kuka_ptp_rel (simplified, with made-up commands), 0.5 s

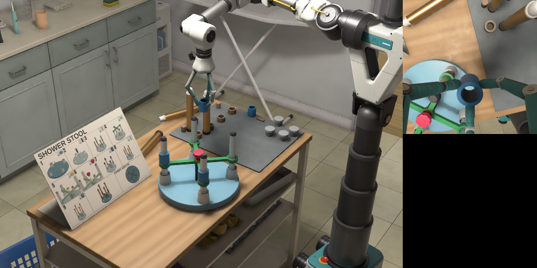R joints 42 98 -54 101 -87 77 39, 360 -533 268, 0 0 -100, -82 57 0, 32, tips 0 -23 198, 19 12 199, -19 11 199. Torso joints 540. Base. Camera 1709 919 1383, -57 -62 -54, -74 68 0

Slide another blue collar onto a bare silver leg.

PTP_REL {A1 3.49, A2 -10.43, A3 5.67, A4 -6.16, A5 -5.99, A6 9.75, A7 1.56}
GRIP(17.1)
SET_thumb({thumb_x 0.0, thumb_y -0.8, thumb_z 1.1})
